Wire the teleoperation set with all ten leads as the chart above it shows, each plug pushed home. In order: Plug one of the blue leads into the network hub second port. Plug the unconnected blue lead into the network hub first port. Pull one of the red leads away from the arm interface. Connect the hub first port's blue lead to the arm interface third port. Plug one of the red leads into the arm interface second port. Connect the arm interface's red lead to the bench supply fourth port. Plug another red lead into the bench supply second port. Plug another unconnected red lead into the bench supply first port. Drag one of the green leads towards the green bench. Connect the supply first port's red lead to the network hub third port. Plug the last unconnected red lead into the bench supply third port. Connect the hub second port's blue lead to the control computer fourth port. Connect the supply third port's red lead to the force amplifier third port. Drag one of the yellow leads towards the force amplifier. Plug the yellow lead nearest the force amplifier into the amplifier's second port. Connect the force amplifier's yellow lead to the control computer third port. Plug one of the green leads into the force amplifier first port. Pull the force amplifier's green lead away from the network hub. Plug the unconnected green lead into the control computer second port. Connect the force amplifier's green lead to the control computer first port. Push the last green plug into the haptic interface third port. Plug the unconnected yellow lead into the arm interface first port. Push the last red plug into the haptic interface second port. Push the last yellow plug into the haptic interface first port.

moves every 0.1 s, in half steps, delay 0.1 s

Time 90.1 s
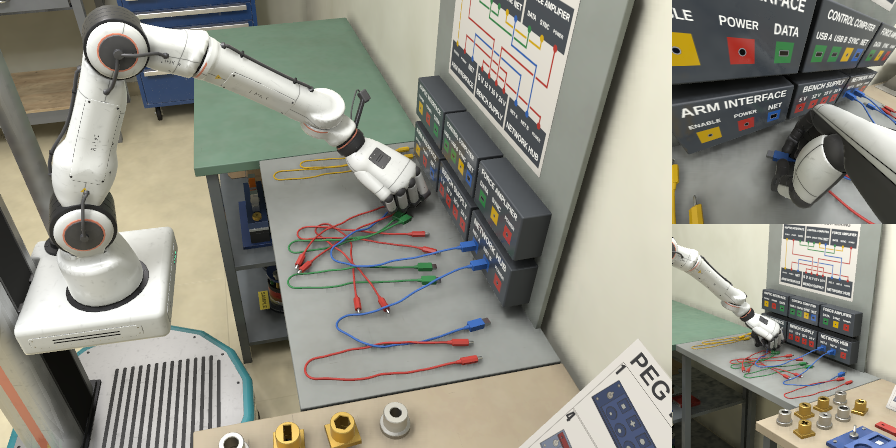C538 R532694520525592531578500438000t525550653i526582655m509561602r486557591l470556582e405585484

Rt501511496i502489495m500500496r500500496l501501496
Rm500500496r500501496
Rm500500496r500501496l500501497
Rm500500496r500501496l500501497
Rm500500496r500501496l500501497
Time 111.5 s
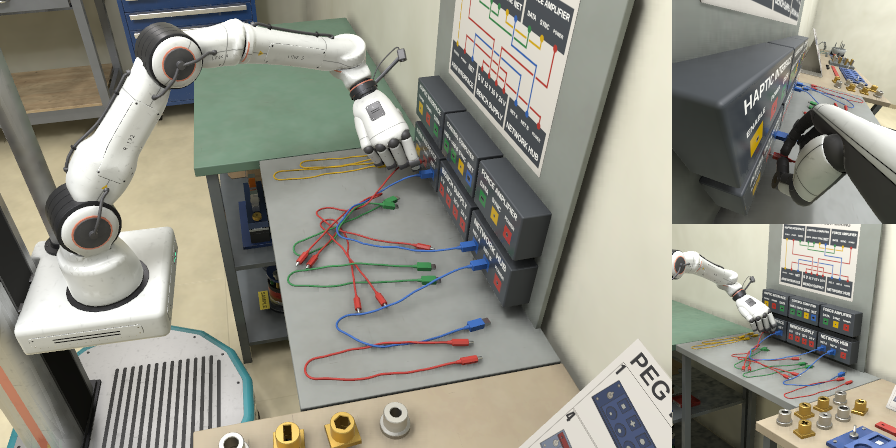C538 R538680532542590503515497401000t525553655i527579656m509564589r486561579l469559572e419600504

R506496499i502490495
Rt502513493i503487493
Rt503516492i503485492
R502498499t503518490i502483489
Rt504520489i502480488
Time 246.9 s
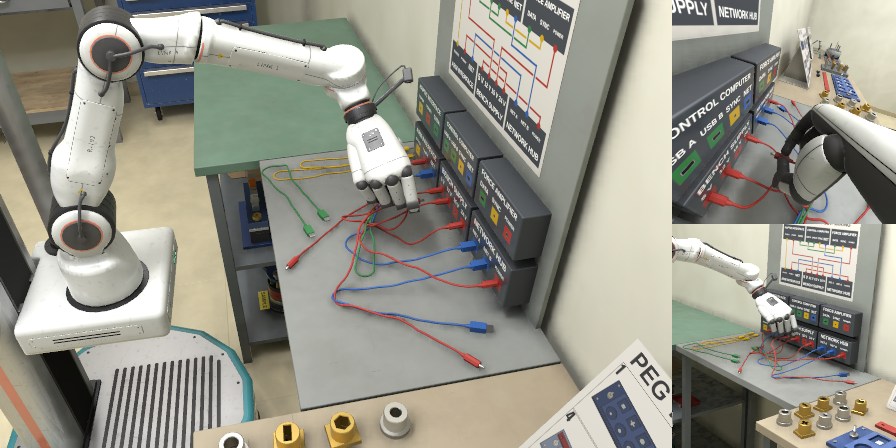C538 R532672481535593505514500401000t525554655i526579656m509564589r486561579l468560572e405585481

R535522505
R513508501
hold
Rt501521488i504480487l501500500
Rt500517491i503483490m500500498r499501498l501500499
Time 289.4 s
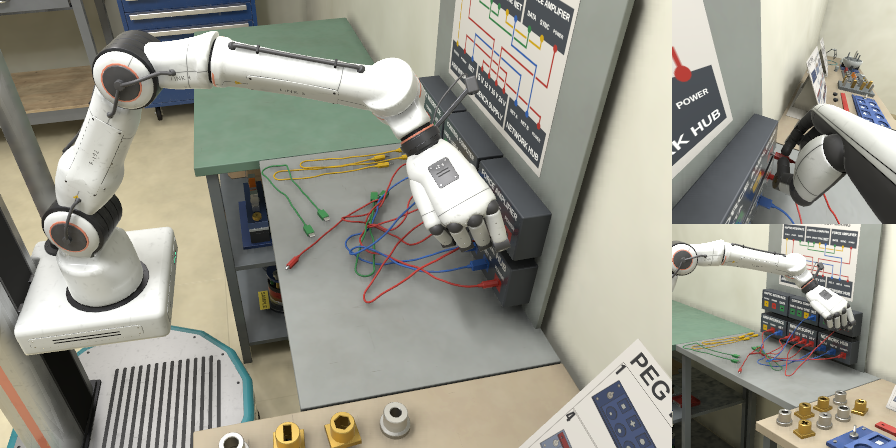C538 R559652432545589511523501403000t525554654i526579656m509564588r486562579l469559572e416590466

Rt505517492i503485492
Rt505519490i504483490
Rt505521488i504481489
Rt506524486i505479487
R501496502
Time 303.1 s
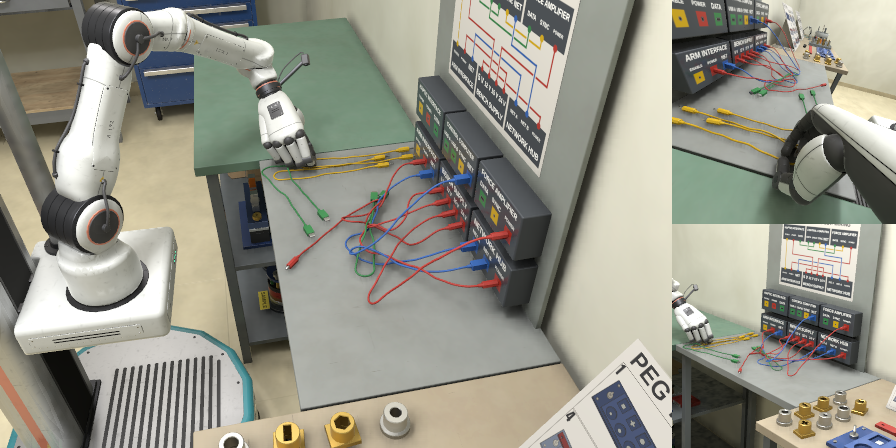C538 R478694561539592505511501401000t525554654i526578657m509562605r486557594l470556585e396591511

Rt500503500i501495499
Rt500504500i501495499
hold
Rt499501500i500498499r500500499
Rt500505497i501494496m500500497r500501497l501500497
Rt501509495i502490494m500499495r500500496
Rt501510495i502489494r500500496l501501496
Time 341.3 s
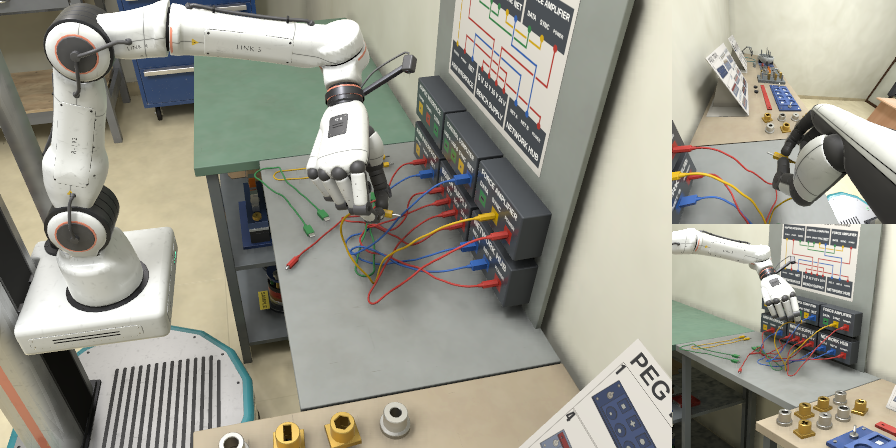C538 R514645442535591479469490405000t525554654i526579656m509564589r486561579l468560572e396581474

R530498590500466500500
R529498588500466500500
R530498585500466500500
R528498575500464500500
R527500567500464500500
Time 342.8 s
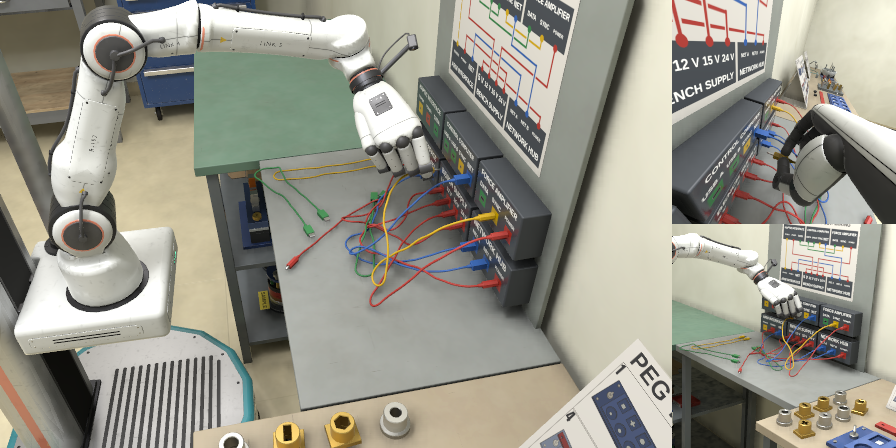C538 R537652481540591496516488402000t525554654i526579656m509564589r486561579l468560572e404585482

R498500496t503510495i502491495m500501499
R498500496r499500500
Rm500500501
hold
hold
R514496503498500505500
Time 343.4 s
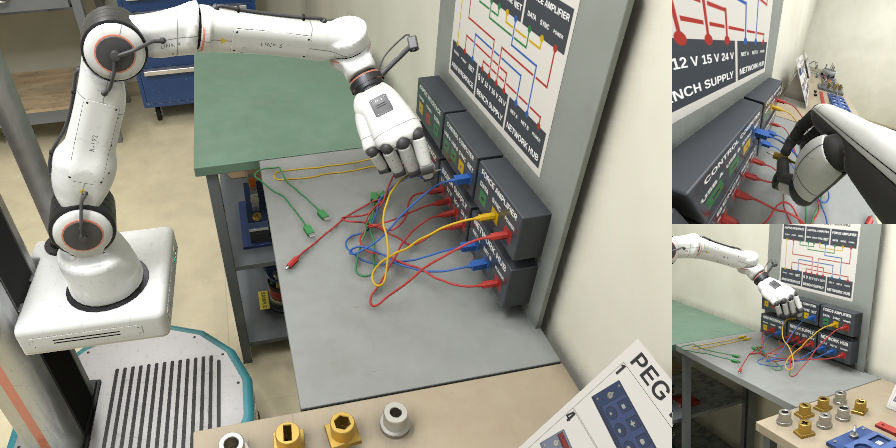C538 R537653481540591496516488402000t525553654i526579656m509565588r485561579l468560571e404585482

R531492506498502512500
R536494508t503513494i502489494m500499501l501499501
R531498506499500503500t503515492i502487492
R520498502t503518491i503484491
R512498502t503517491i503485491
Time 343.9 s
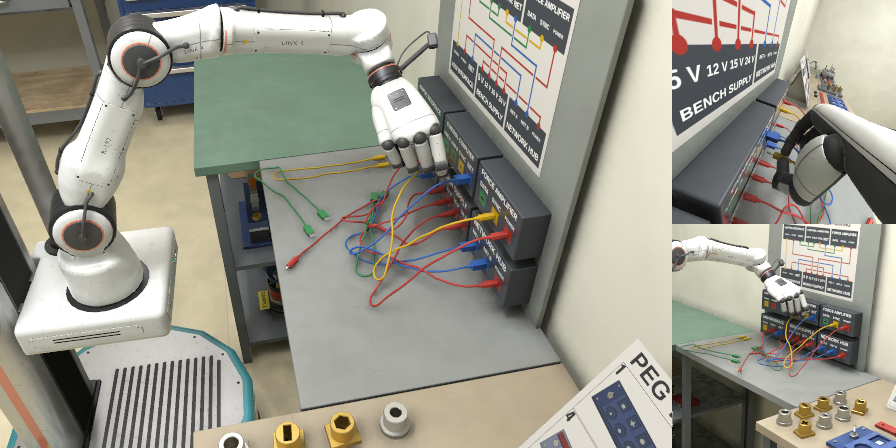C538 R544652483535594494515488402000t525553654i526579656m509564589r485561579l469559572e414590485

Rt503515492i502487493m500501499l500501500
Rt502510495i501491495
hold
R499498498
Rm500499501l501499500
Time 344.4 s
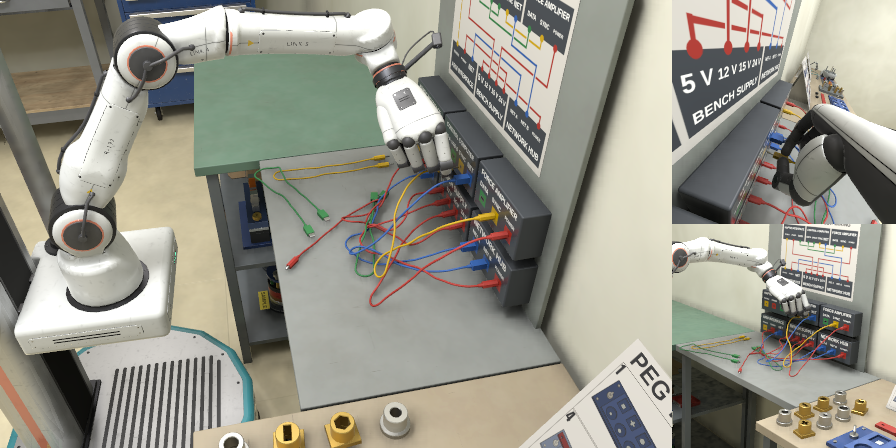C538 R545652483535593494516488402000t525553654i526579656m509565588r485561579l468560572e415591486

R504496498
R507496501
R507498501
R507500501
hold
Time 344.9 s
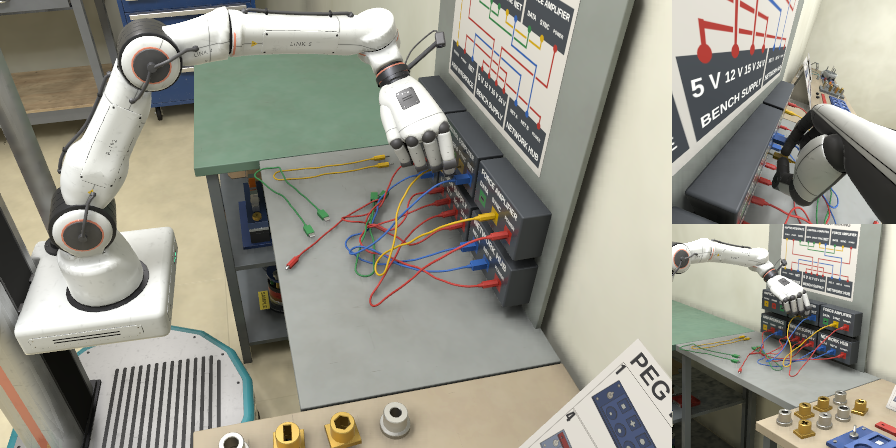C538 R547652484535593494516488402000t525553654i526579656m509564589r485561579l468559572e417592486

Rt503512494i502490495
Rt503514492i502488493
Rt504517491i503486492
Rt505520489i504482490
R502498499501502497500t504522487i504480488
R503498501500504496500t505524486i505479487
R507498501500506496500
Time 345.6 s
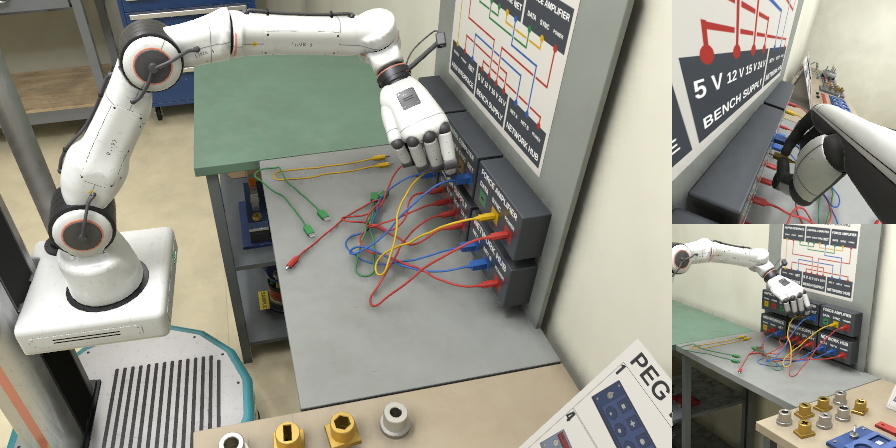C538 R548652484536593494514488402000t525554654i526579656m509564589r485561579l468559572e417592486

R512500502502506495500
R513500501502504495500
R518500501
R520500500t504523487i505478486
R520500500
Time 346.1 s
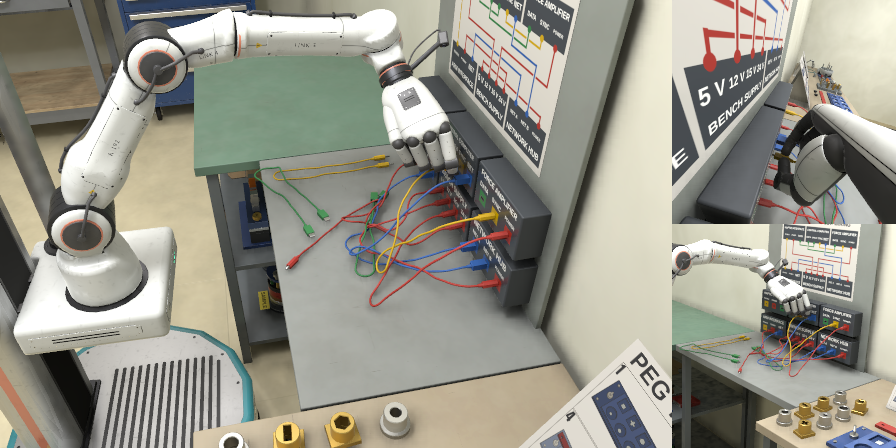C538 R549652484539592493510488401000t523554654i526579656m509564589r485561579l468559572e419594487

hold
hold
R509500501500500500500
hold
Rt504517491i503483490
Rt501506497i501494497
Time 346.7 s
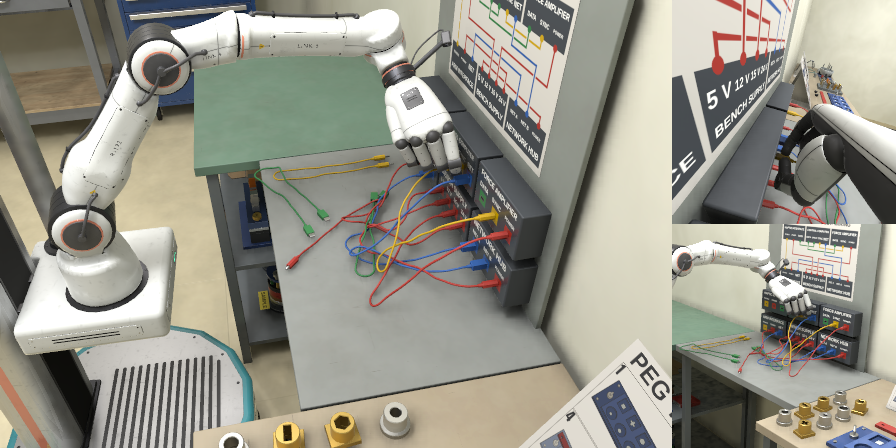C538 R551652485539592493510488401000t522554654i526579657m509564589r485561579l468559572e420594488

Rt500499500i497500499l500500501
R506496504t501498500i493502499l500500501
Rt502497500i498502499l501500500
Rt501497500i499502500l501500500
Rt501495500i499505500m500499502r500499502l501499501
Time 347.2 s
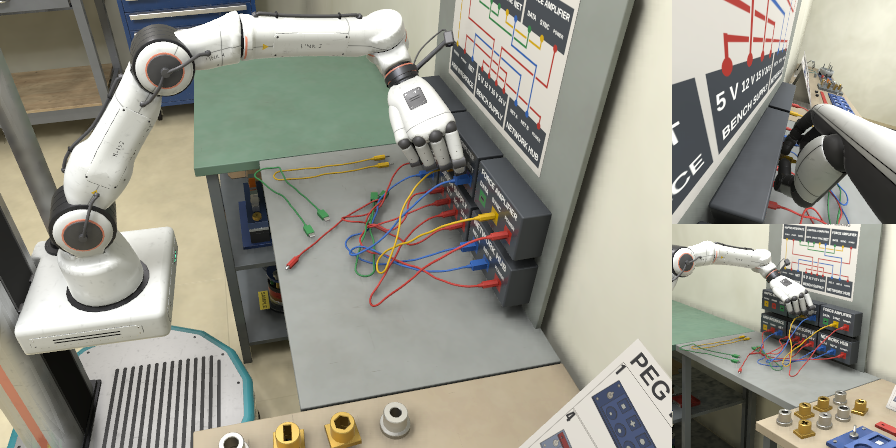C538 R552652485539592493510488401000t522552654i527582657m509564589r485561579l468559572e421595488

Ri498505500m500499508l500500504
Rt501497501i498505500m500497510r501497508l501498505
Rt501499501m500498510r501498505l502497508
Rt501500501m499500507r500498509l501498505
Rt501500500m499502505r500499507l500501504
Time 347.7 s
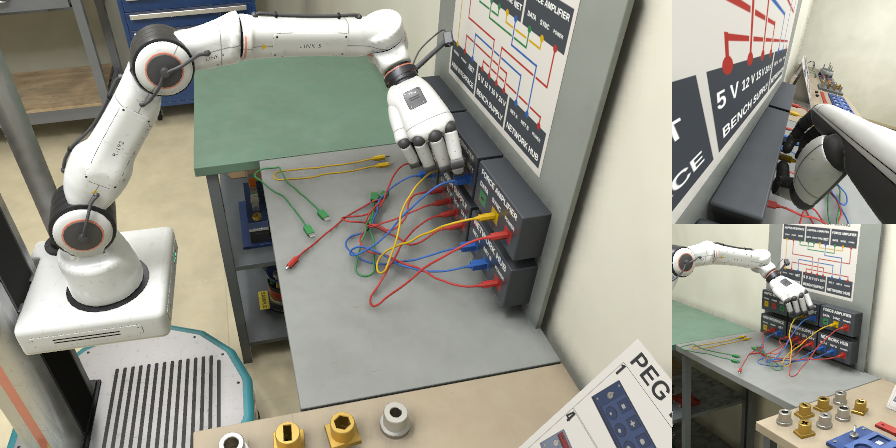C538 R552653485539592493511488401005t523547655i525586656m509560600r486558586l469556579e421595488

R497500497m500500503r500499506l501500502
R494500496m500500503l501500502
R494498496
R491496495m500501501r500500501l500500502
R485492496i499500501
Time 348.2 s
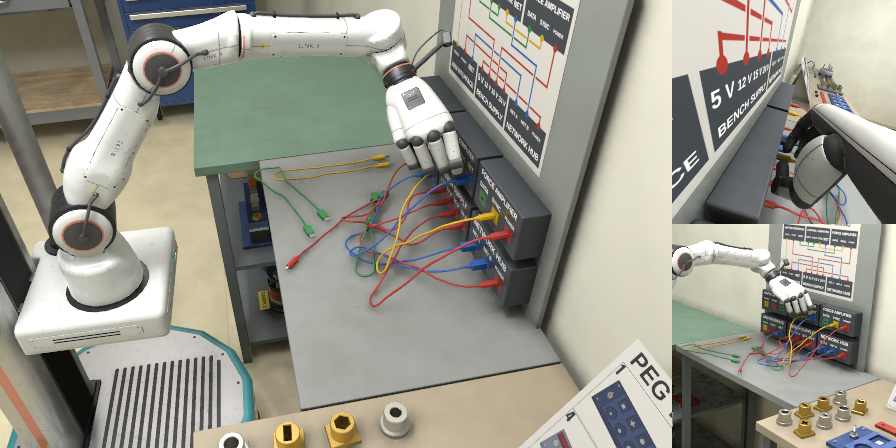C538 R551652485539592493511488401005t524547654i525587656m509561605r486557593l469556583e420594488

R473484494l501499501
R465478493i500498500l501499501
R459478491
R461482491
R475488493
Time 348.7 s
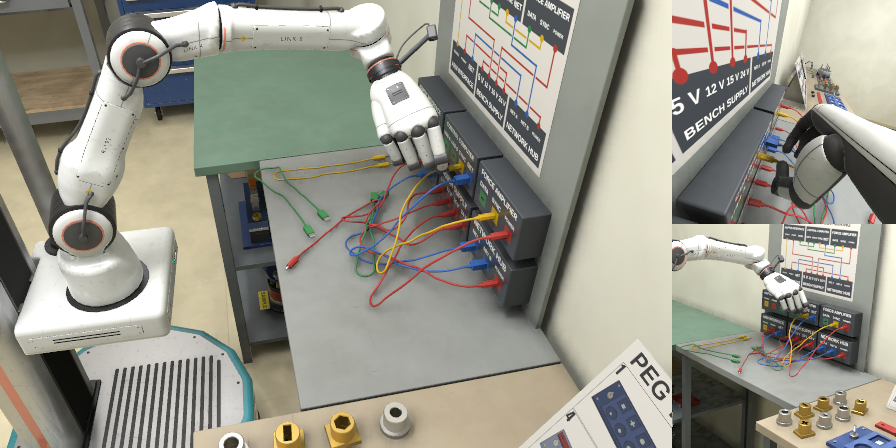C538 R543648483540592493511488401005t524547654i525587657m509562605r486557594l470555585e413589485

hold
hold
R464492498t500499500i500501499
R435484495500502500500
R445484498500510500500
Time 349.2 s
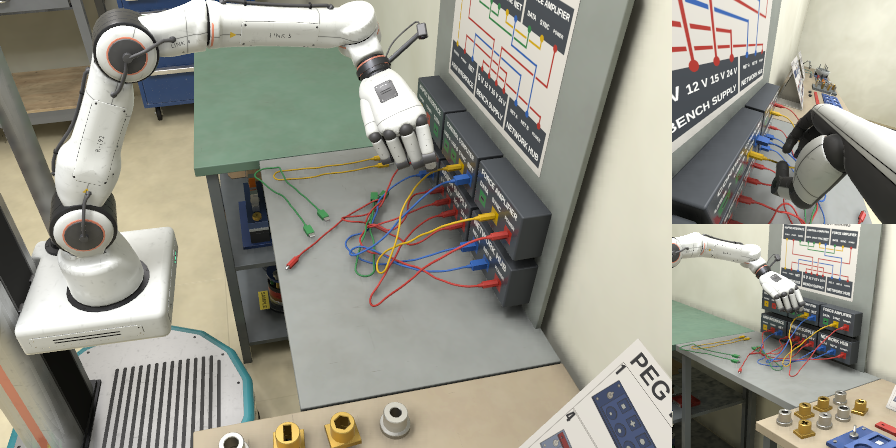C538 R536647482539592493510488401006t524547654i525587657m509562605r486557594l470555585e408587484

R468500503500518500500
R470516511502526499500
R456520515502532499500
R451522517503534501500
R449522518504536500500
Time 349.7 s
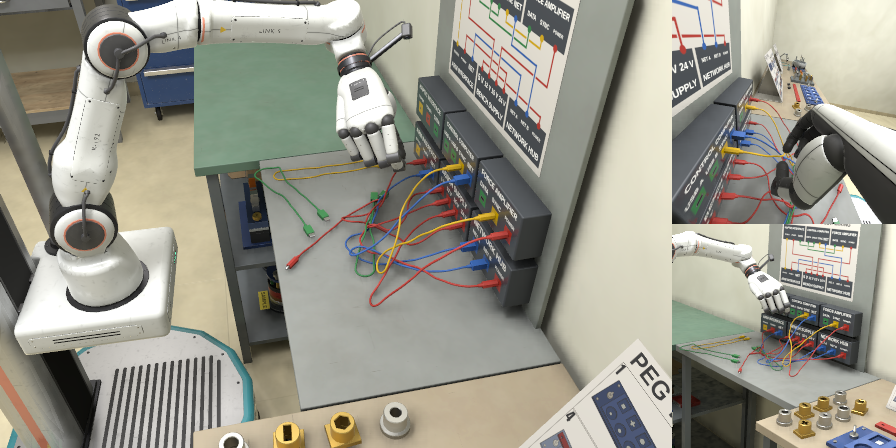C538 R524649484538591486489490401007t524546654i525588656m509562605r486557594l470555585e404585485

R448522516504534498500
R448522516502534499500
R450524515503534501500
R451524517503534501500
R450522515503534501500
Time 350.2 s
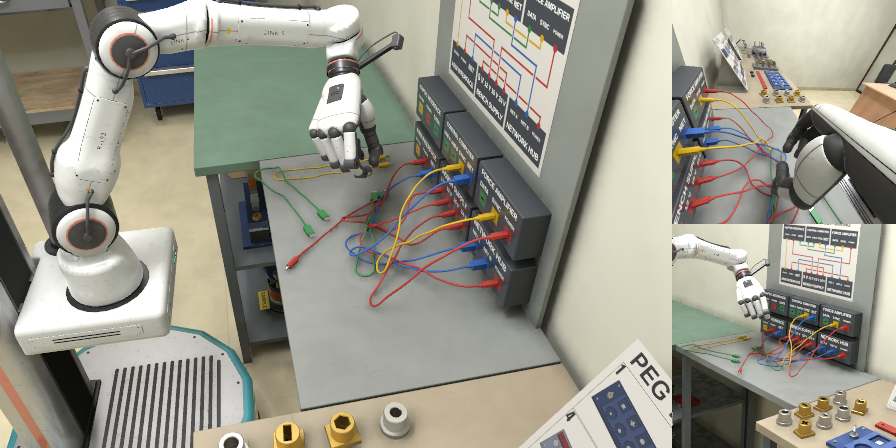C538 R510655488534591477458493410007t524546654i525588656m509562605r486557594l470555585e406587489

R448524516503534501500
R451524517504534498500
R449522518504534498500
R450522515504534500500
R449524513504536500500
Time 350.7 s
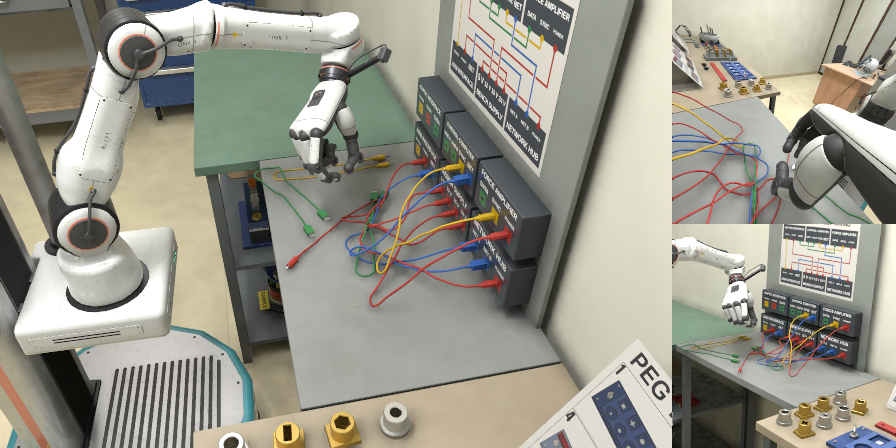C538 R496661492527591469431496428007t524546654i525588656m509562605r486557594l470555585e408588491

R449524513503536501500
R450522515503534501500
R450522515504534500500
R450522515504534498500
R454526513504534498500
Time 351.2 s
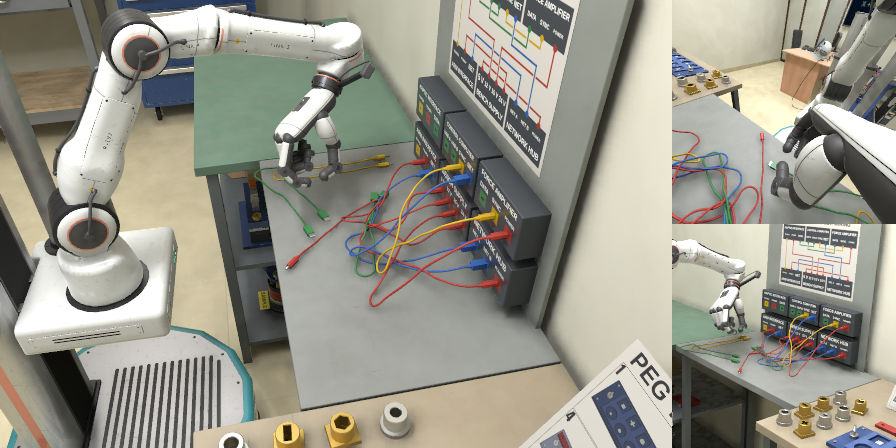C538 R482668496517592464411498454007t524546654i525588656m509562605r486557594l470555585e410589492

R459534511504530500500
R472554506504518500500
R486566502503506501500
R494546501
hold
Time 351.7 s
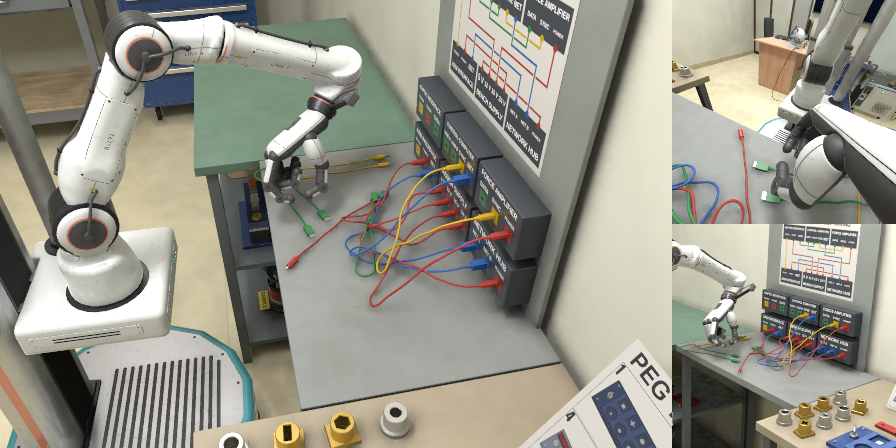C538 R474681499511592462405499470007t524546654i525588656m509562605r486557594l470555585e411590492

R497498499
hold
hold
R500500496502500499500
R501500493
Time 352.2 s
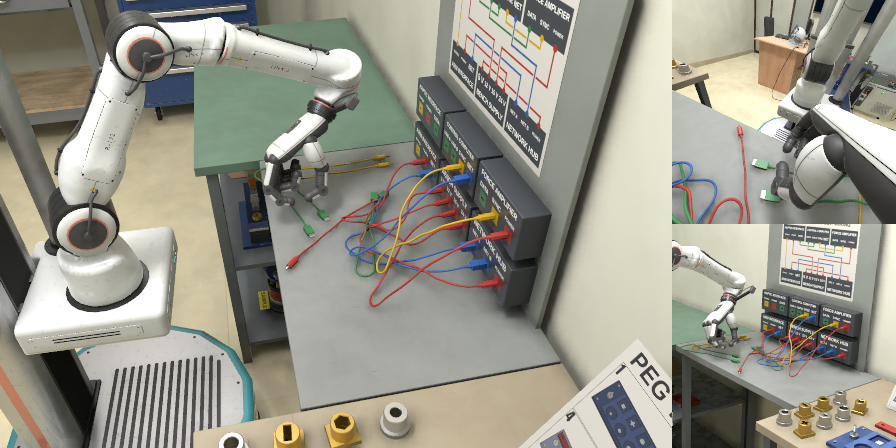C538 R474682499511592463405500470007t524546654i525588656m509562605r486557594l470555585e411590492

hold
R501498497
hold
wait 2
R497500499
hold
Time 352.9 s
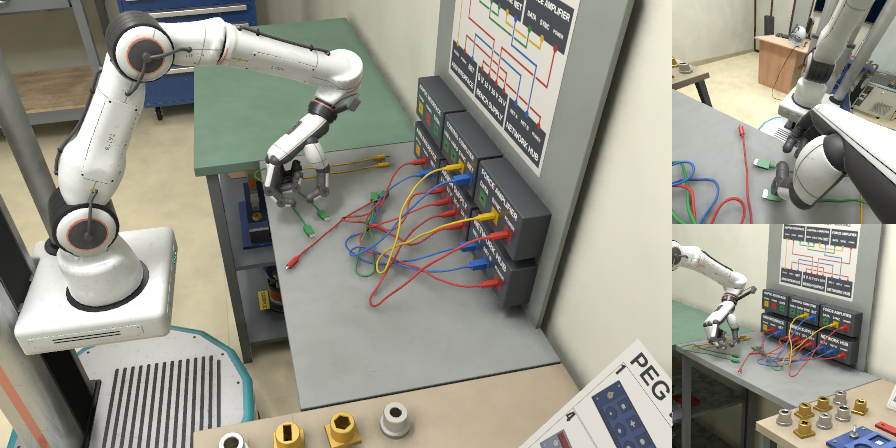C538 R475682498512592463405500470007t524546654i525588656m509562605r486557594l470555585e411590492

hold
hold
hold
R507510480
R513524464500502500500
R514530466
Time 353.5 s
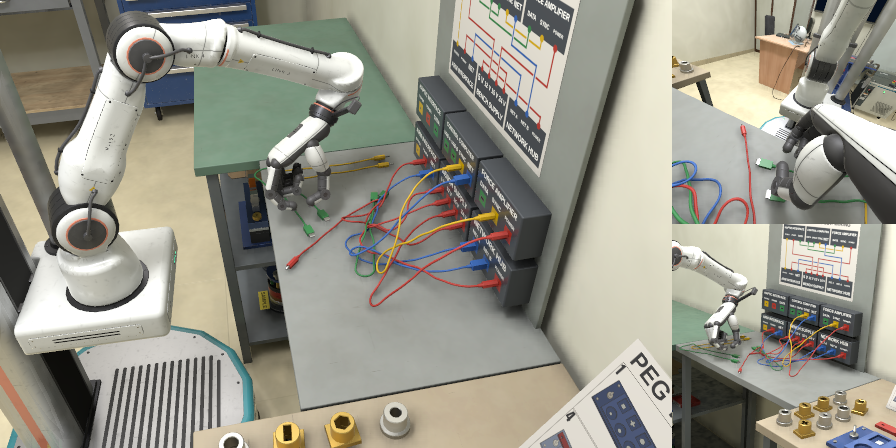C538 R476684495512592463405500470007t524546654i525588656m509562605r486557594l470555585e412590491

R509528476500502500500
R503528488
R499528494
R497524499501500497500
R497518499
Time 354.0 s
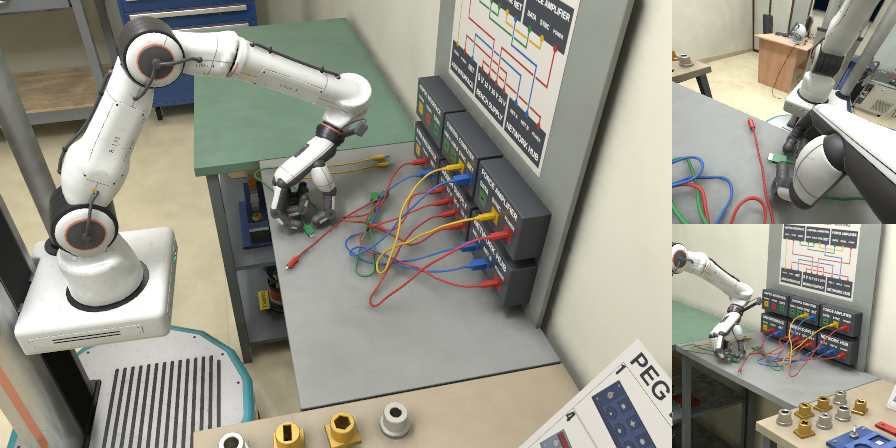C538 R478692491511592462404500472007t524546654i525588656m509562605r486557594l470555585e416592491

R498508501
Rt500499501
R499502498i500500501
hold
Rt500502501i500498501
R500504496t499504501i500496501
R501504493i500496501
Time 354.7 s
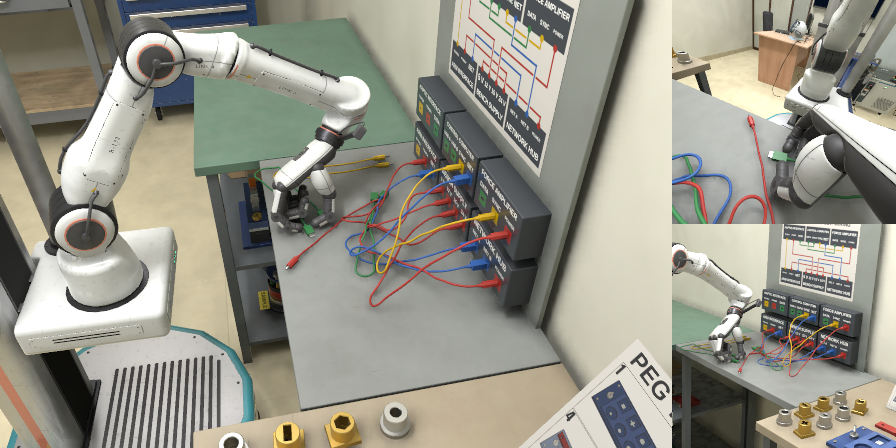C538 R478694491512592463404501472005t525548654i525586656m509562605r486557594l470555585e416593491

Rt499503501i500496501
R499504494t500500499i500499499r500500499
Rt501505497i501494497m500500496r500501496l500501497
Rt502510495i502490494r500500496l501500496
Rt502511496i502489495m500500495r500500496l501501496
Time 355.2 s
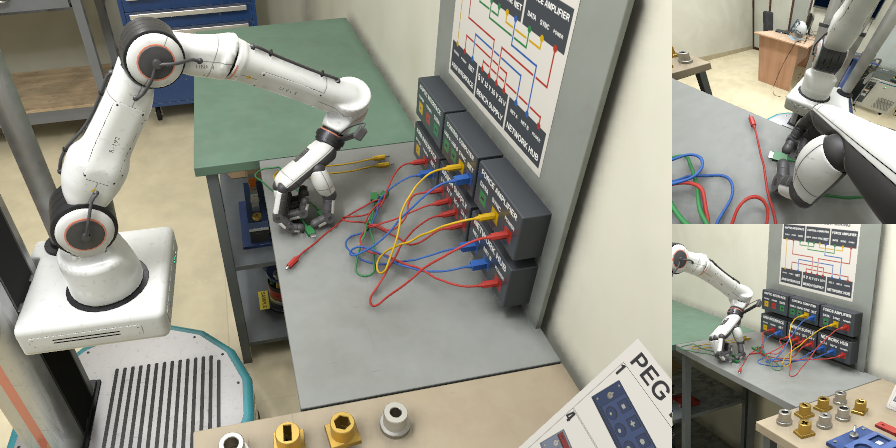C538 R478694491512592463404501472001t525550653i526583655m509562603r486557592l470556583e416593491

Rt501512496i502489495m500500495r500500496l501501496
Rr500500496
Ri502488495m500500496r500501496l500501497
R499500498t501514494i502486493m500500496r500501496l500501497
R499488498t502521489i504479488m500500496r500501496l500501497
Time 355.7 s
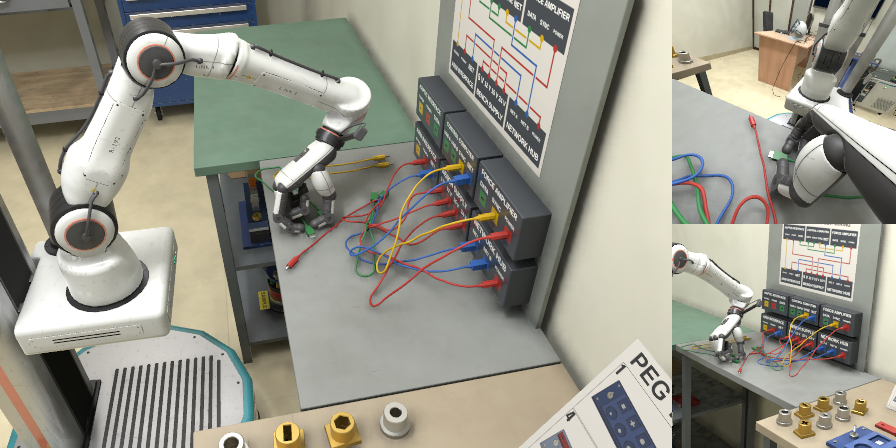C538 R478694491512592463404501472000t525551654i526583656m509562596r486558586l470557577e416593491

R498474496t503522488i505478487m500500496r499501496l500501497
R497464497500498500500t502520490i504480489m500500496r499501496l500501497
R497460499500494500500t501515493i502484492m500501496r499501496l500501497
R495442498500484500500t501512495i502488494m500501497r500501497l500501497
R492422497500472500500t502514493i503486492m500502498r500502499
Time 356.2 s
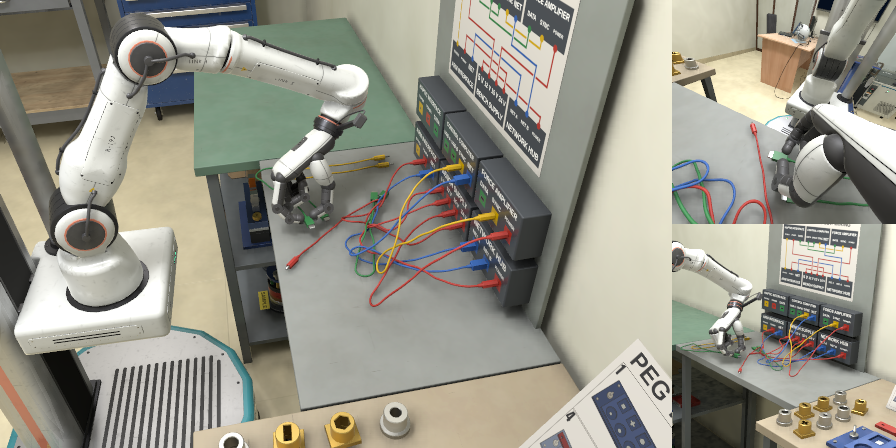C538 R478686491513592464405501468000t525551654i526582656m509563589r486559579l469559572e413591490

R489408496500466500500t501512495i502488494r500502499
R491404495499466503500t502514493i503486492r499502500
R491406495499466503500t502517492i504484491l500500501
R494406496498466501500t502519490i504481489m500500501
R500408489498468501500t502521489i503479488
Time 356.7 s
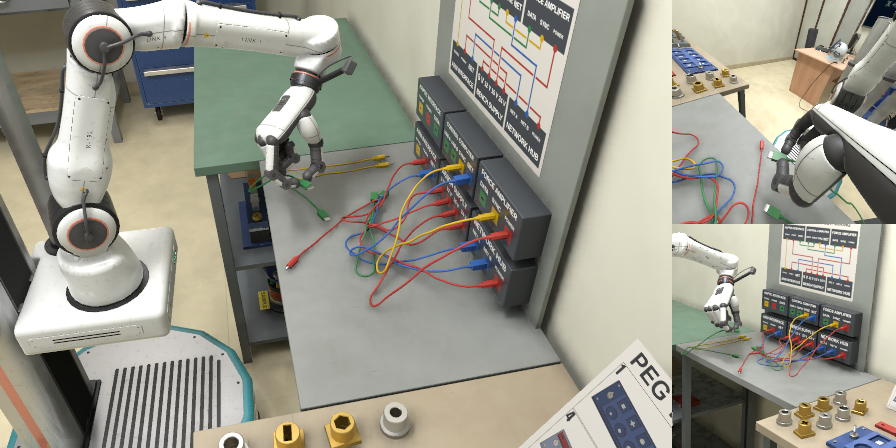C538 R477663490522593471419501442001t525551654i527582657m509564588r485561579l468560571e398583485

R512418482498468501500t502523488i501477486
R529446472498466501500
R546472465498466501500t504523487
R565490453498466501500
R576496443497466499500
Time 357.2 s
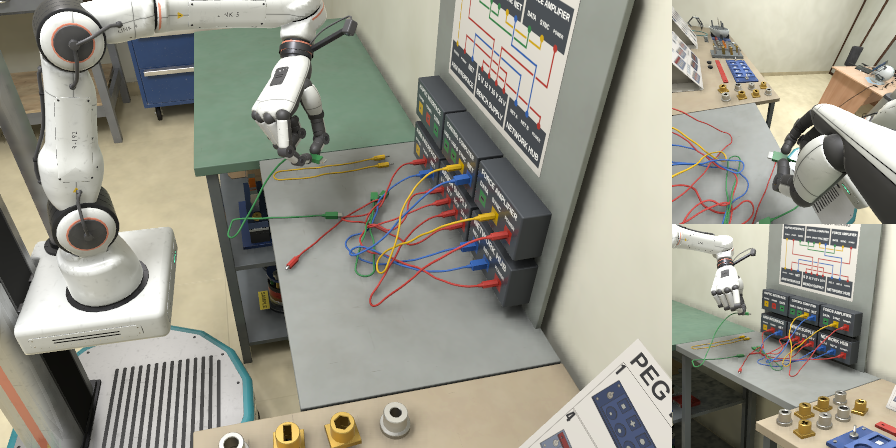C538 R485645484530593481445501417000t524552654i527582657m509564589r485561579l468560572e388580480

R581500441497466499500
R581498441499466498500
R581498441501464497500
R581498441501464497500
R579498442499464498500
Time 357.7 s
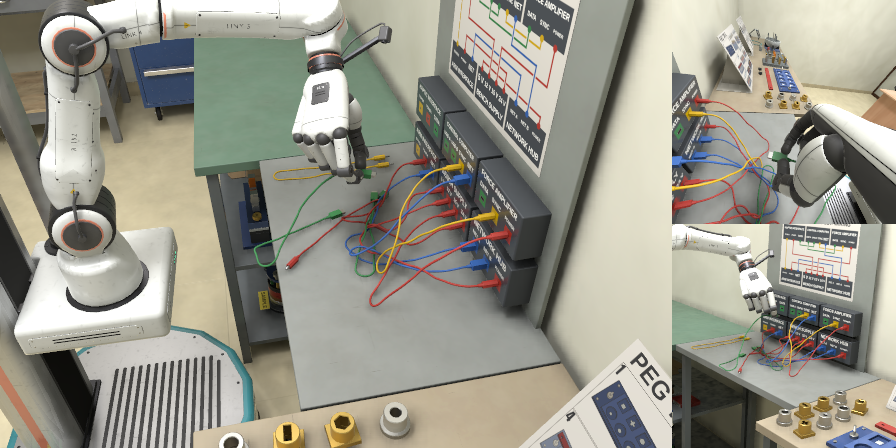C538 R508645469533594492475500403000t524552654i527582657m509564589r485561579l468560572e391580478

R579498442499464498500
R577498445500464496500
R570498450500466496500
R567506463498476496500
R568516475498486496500t506523487
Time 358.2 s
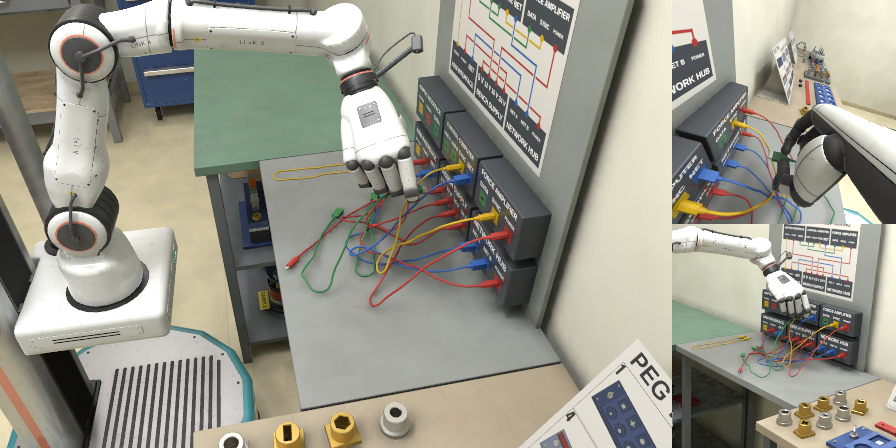C538 R529645456533594503507501400000t524552654i527582657m509564589r485561579l468560572e397582475

R566532491
R555536502500498496500
R533522505
R510506502
hold
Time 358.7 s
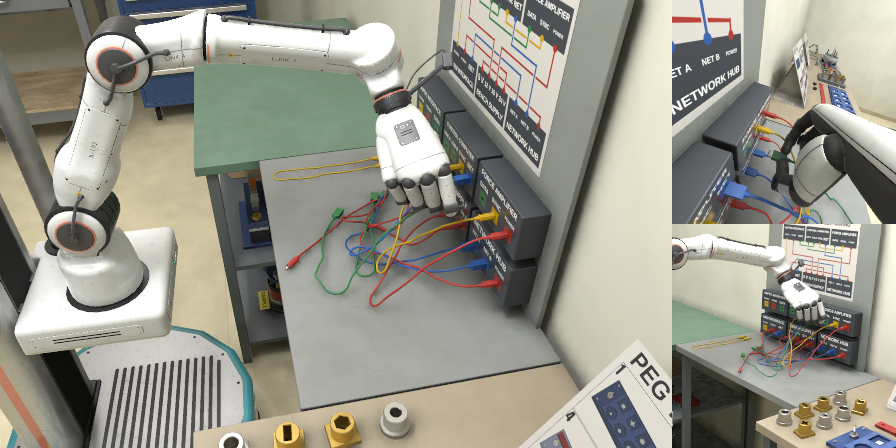C538 R543652455534594504511500401001t526551655i527582657m509564589r485561579l468560572e410587475

Rt504520489i503481488m500500499l501500500
Rt503516492i502484491m500501498r500502498l501501499
Rt502512494i502489493
R498498501t501511495i502490495r500501499l501500500
R498496501m500499501
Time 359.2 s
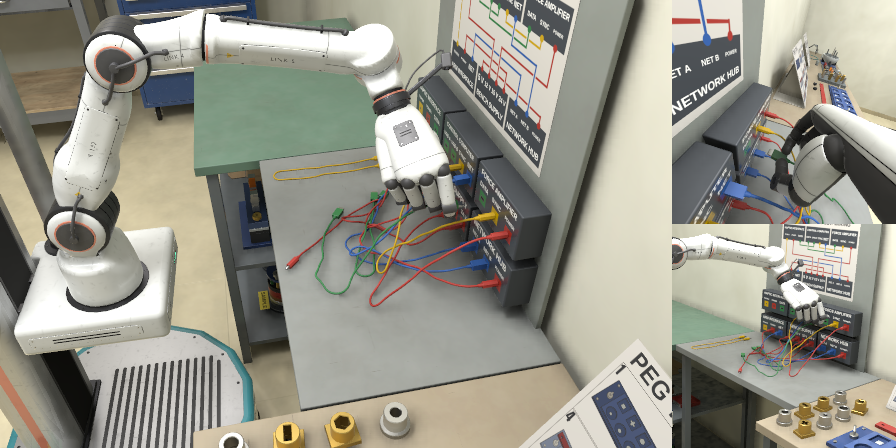C538 R543652455535594504511500401001t527551655i526582656m509565587r485562578l468561571e409587475

R498496501r500499501
hold
hold
R513494505499488507500
R531492511499476513500
R534494509499484509500t500511495m500500501
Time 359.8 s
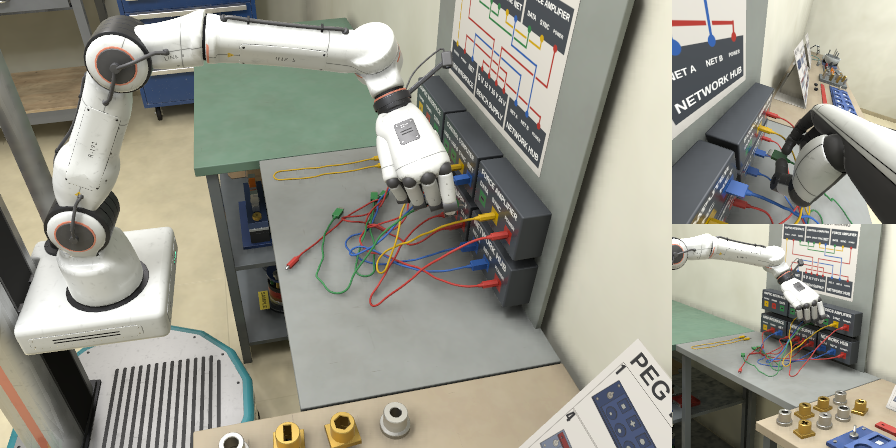C538 R544652456533594505515500401001t527551655i526582656m509564588r486561579l469560571e411587475

R529498507t500512494i502489494l501499501
R519498505500498500500t501515492i503486492
R512498502t501517491i503484491
Ri503485491
Rt501512494i502489494m500500499r500501499l500501499
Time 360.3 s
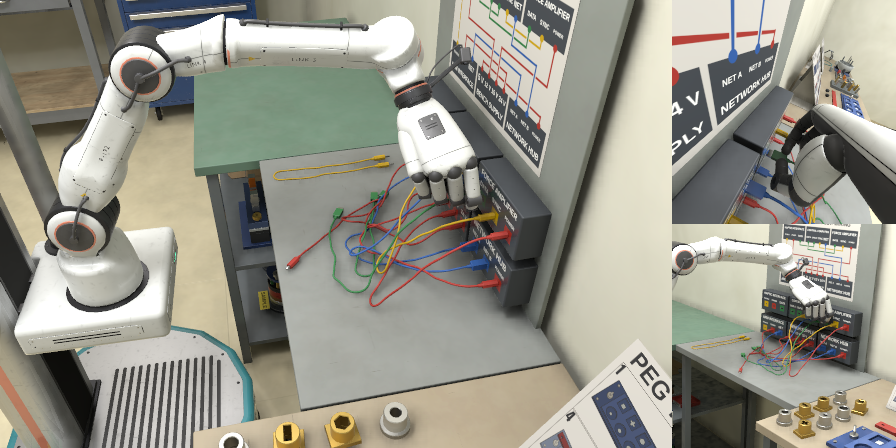C538 R551651458527596507523501403001t527551655i526582656m509564589r486561579l469559572e418591475

Rt500511495i502490495
hold
Rl501499501
hold
R499496498
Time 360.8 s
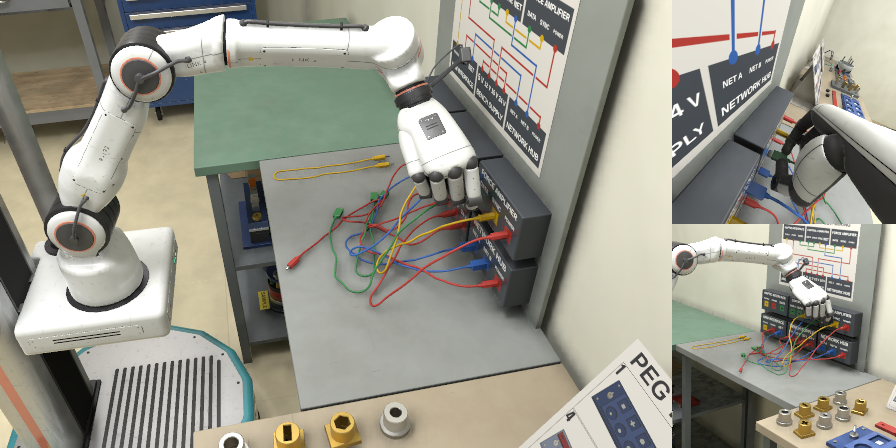C538 R551651458528596507523501403001t526551655i526582657m509564588r486562579l468560571e418591475

R501496497
R504496498
R507498501
R507498501
R505498502
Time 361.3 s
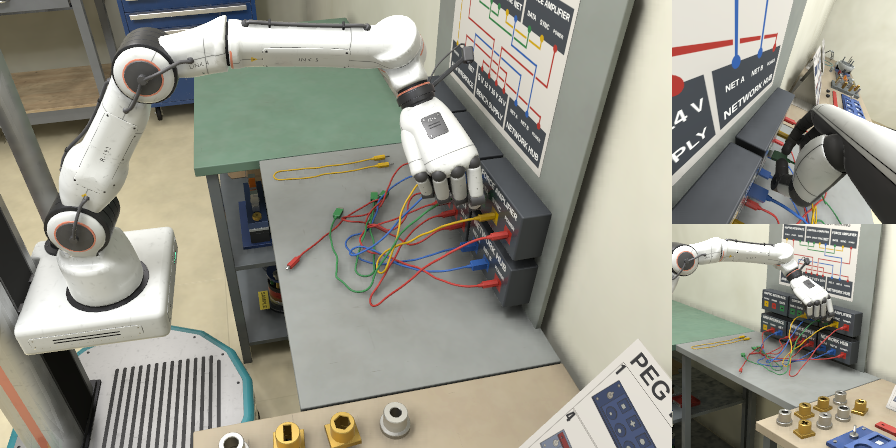C538 R552651458527596507523501403001t526551655i526582657m509564588r486562579l469559572e419592475

Rt502513493i502487493m500500501r500499500
Rt503516492i503485492
Rt504518491i504483490
Rt504520489i504480488
Rt504522488i503478487
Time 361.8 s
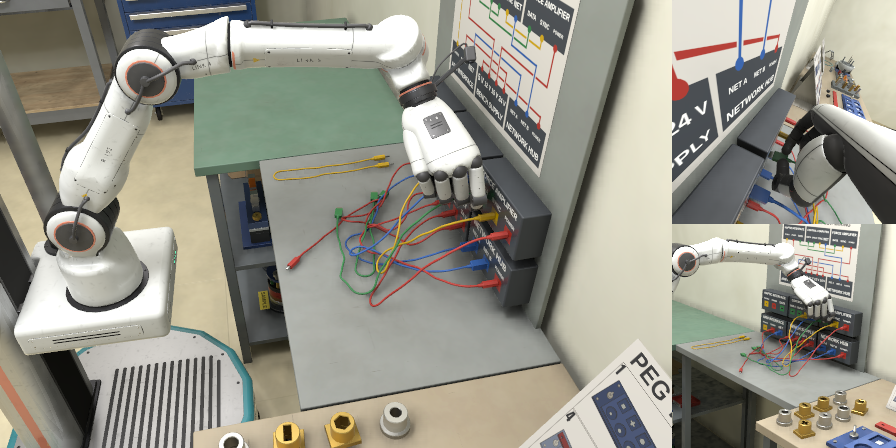C538 R553651458528596507523501403001t524551655i527582657m509564589r486561579l469559572e420593475

Rt504523487i501477485
R494500501i501477485
R484500498
R469496494t506521488i502478486
R457494492t505517491i502482490m500501498r499501499l500501499
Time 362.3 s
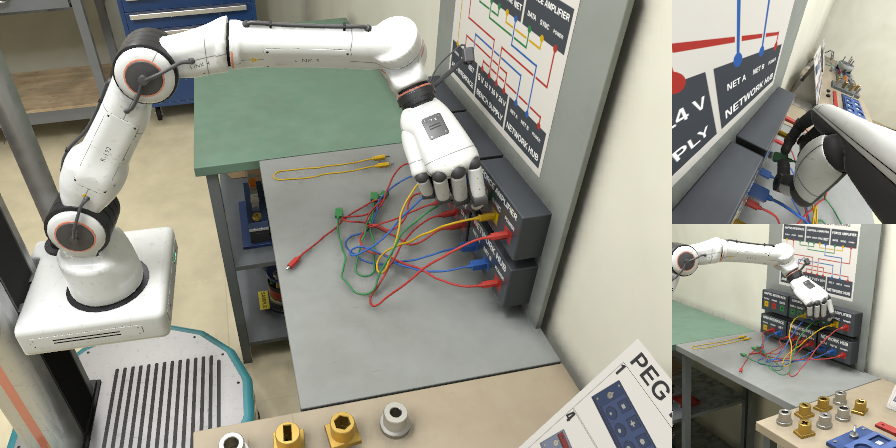C538 R552651458528596507523501403000t523552655i527583657m509564589r486561579l469559572e419592475

R460498493t505513493i502486492r499502498
R469500494t503515492r499501499
R483498496t503517491i503484491m500499501
Rt502515492i502486492
Rt502514493i502487493
